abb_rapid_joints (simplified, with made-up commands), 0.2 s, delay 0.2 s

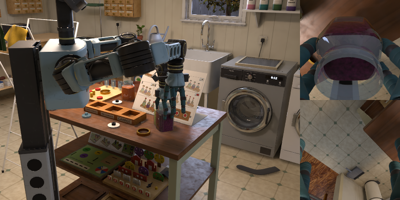R joints 118 45 -110 107 -71 85 148, 453 -169 266, 0 0 -100, 0 100 0, 112, tips 19 -66 131, 19 66 131, -19 66 131, -19 -66 131. L joints 97 22 -108 92 -85 74 -13, 474 53 136, 1 0 -100, 15 -99 0, 71, tips 19 43 131, 19 -45 131, -19 -44 131, -19 43 131. Torso joints 747. Base. Camera 142 -1225 678, 19 92 -34, 98 -20 1
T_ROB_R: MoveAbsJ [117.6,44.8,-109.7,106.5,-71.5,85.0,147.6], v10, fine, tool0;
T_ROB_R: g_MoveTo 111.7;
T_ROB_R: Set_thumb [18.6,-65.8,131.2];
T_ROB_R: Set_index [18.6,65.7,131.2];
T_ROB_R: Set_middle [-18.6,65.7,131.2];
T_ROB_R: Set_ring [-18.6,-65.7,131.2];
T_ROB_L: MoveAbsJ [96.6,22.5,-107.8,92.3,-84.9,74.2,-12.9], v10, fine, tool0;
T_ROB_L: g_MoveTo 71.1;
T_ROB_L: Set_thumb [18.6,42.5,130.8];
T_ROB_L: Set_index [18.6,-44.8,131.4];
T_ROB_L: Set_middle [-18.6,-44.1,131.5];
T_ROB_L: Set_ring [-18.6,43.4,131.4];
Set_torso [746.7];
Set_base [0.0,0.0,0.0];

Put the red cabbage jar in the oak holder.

T_ROB_R: MoveAbsJ [117.6,44.7,-109.8,106.5,-71.5,84.9,147.6], v10, fine, tool0;
T_ROB_L: MoveAbsJ [101.2,38.0,-110.3,120.8,-89.4,74.0,14.0], v600, fine, tool0;
T_ROB_L: g_MoveTo 56.5;
T_ROB_L: Set_thumb [18.6,14.9,125.7];
T_ROB_L: Set_index [18.6,-0.5,120.3];
T_ROB_L: Set_middle [-18.6,-0.8,120.4];
T_ROB_L: Set_ring [-18.6,0.5,120.4];
